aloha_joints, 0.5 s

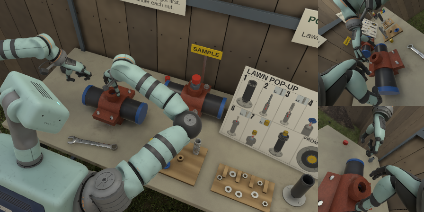R joints 100 51 -57 106 109 -81 44, 518 -5 171, 1 0 -100, 53 85 0, 72, tips 13 -3 105, 20 81 105, 5 82 105. L joints 108 79 -71 117 125 -66 22, 490 127 182, 1 0 -100, -50 87 0, 22, tips 13 -15 90, 14 -64 91, 5 -36 62. Torso joints 146. Base. Camera -134 -490 1018, 58 25 -77, 39 -92 -1
[1.877, 1.385, -1.245, 2.046, 2.180, -1.159, 0.377, 0.28, 0.013, -0.015, 0.090, 0.014, -0.064, 0.091, 0.005, -0.036, 0.062, 1.740, 0.896, -0.998, 1.846, 1.903, -1.422, 0.761, 0.89, 0.013, -0.003, 0.105, 0.020, 0.081, 0.105, 0.005, 0.082, 0.105, 0.146, 0.000, 0.000, 0.000]

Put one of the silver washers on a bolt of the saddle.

[1.875, 1.386, -1.243, 2.045, 2.185, -1.159, 0.372, 0.28, 0.013, -0.015, 0.090, 0.014, -0.064, 0.091, 0.005, -0.036, 0.062, 1.692, 1.132, -0.904, 1.961, 2.092, -1.449, 0.652, 0.90, 0.013, -0.003, 0.105, 0.020, 0.081, 0.105, 0.006, 0.081, 0.105, 0.146, 0.000, 0.000, 0.000]
